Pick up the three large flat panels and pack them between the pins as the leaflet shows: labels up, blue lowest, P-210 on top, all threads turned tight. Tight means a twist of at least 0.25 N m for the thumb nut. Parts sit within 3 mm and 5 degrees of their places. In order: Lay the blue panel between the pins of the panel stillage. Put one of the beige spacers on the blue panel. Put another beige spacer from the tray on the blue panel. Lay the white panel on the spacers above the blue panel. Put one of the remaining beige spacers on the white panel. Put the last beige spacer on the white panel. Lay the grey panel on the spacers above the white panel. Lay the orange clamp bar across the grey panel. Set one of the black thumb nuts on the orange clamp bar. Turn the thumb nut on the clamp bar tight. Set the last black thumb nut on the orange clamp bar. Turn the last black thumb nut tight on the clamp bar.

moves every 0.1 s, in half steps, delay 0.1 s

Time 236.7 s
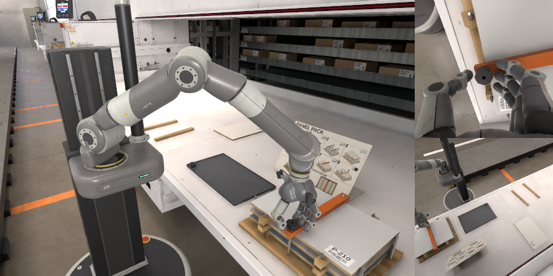C523 R568655432500600500590500543048t500464676i530534678m500534678r470535678e487528435

R498500498500396500500
R500500500500396500500
R500500500500396500500
R502498500500396500500t500506500i500492500m500493500r500493500
R500500500500396500500t500512500i500487500m500488500r500488500
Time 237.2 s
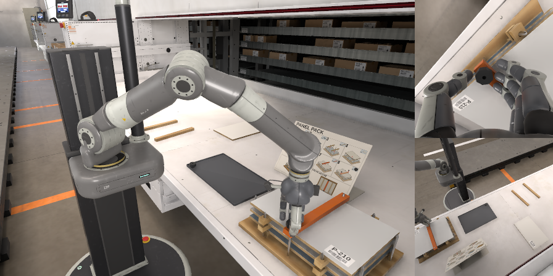C523 R568655432500600500512500599047t500464676i530534678m500534678r470534678e486530426

R500500500500406500500i500487500m500488500r500488500
R500500500500446502500t500512500i500489500m500500499r500488500
R500500498500494500500t500499500m500501499r500495500
R498502500500548500500r500495500
R497500503500588500500t500506498i500498499m500492499r500499499
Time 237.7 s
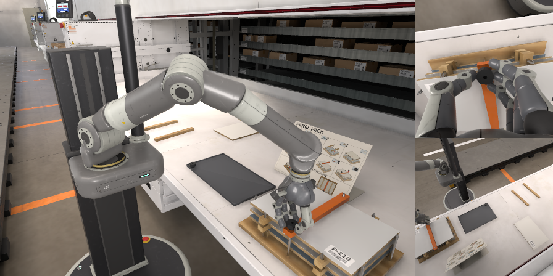C523 R568655432500600500466500594036t500472677i530518679m500531678r470519678e485532422

R500498502500604500500t500516495i500495497m500489498r500495498
R500498500500606500500t500523492i500491496m500486497r500492497
R500498500500604500500t500523491m500486496r500493497
R501498504500604500500t500521492i500494498m500484496r500495498
R503498503498604500500m500483495r500497499
